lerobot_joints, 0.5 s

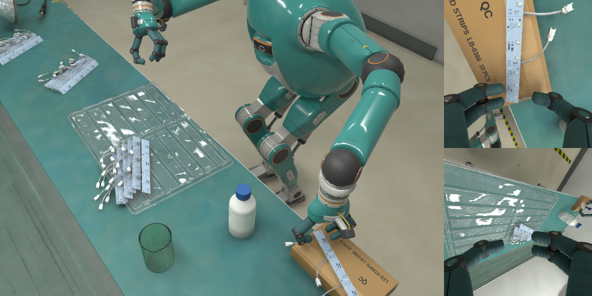R joints 95 37 -24 101 75 -90 -48, 560 36 160, 20 65 -74, -51 71 49, 39, tips 0 -29 129, 12 27 131, -12 27 131. L joints -52 109 64 52 -64 81 -39, 400 718 52, 1 0 -100, 99 -15 1, 39, tips 0 29 129, 12 -27 130, -12 -27 130. Torso joints 293. Camera 828 1095 861, -31 -64 -70, -90 44 0
{"right_j1.pos": 95.3, "right_j2.pos": 36.8, "right_j3.pos": -23.8, "right_j4.pos": 101.1, "right_j5.pos": 75.4, "right_j6.pos": -90.1, "right_j7.pos": -48.1, "right_grip.pos": 31, "right_thumb_x.pos": 0.0, "right_thumb_y.pos": -29.0, "right_thumb_z.pos": 129.3, "right_index_x.pos": 11.5, "right_index_y.pos": 27.3, "right_index_z.pos": 130.5, "right_middle_x.pos": -11.5, "right_middle_y.pos": 27.3, "right_middle_z.pos": 130.5, "left_j1.pos": -51.5, "left_j2.pos": 109.4, "left_j3.pos": 64.1, "left_j4.pos": 52.0, "left_j5.pos": -64.3, "left_j6.pos": 81.4, "left_j7.pos": -39.4, "left_grip.pos": 31, "left_thumb_x.pos": 0.0, "left_thumb_y.pos": 29.1, "left_thumb_z.pos": 129.2, "left_index_x.pos": 11.5, "left_index_y.pos": -27.4, "left_index_z.pos": 130.3, "left_middle_x.pos": -11.5, "left_middle_y.pos": -27.4, "left_middle_z.pos": 130.3, "t1.pos": 293.4}

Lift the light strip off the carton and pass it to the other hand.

{"right_j1.pos": 95.3, "right_j2.pos": 36.8, "right_j3.pos": -23.8, "right_j4.pos": 101.1, "right_j5.pos": 75.4, "right_j6.pos": -90.0, "right_j7.pos": -48.1, "right_grip.pos": 31, "right_thumb_x.pos": 0.0, "right_thumb_y.pos": -29.2, "right_thumb_z.pos": 129.1, "right_index_x.pos": 11.5, "right_index_y.pos": 27.2, "right_index_z.pos": 130.7, "right_middle_x.pos": -11.5, "right_middle_y.pos": 27.2, "right_middle_z.pos": 130.7, "left_j1.pos": -51.8, "left_j2.pos": 109.1, "left_j3.pos": 63.3, "left_j4.pos": 51.1, "left_j5.pos": -63.5, "left_j6.pos": 81.1, "left_j7.pos": -41.0, "left_grip.pos": 26, "left_thumb_x.pos": 0.0, "left_thumb_y.pos": 26.1, "left_thumb_z.pos": 129.3, "left_index_x.pos": 11.5, "left_index_y.pos": -24.9, "left_index_z.pos": 130.3, "left_middle_x.pos": -11.5, "left_middle_y.pos": -24.9, "left_middle_z.pos": 130.3, "t1.pos": 293.4}
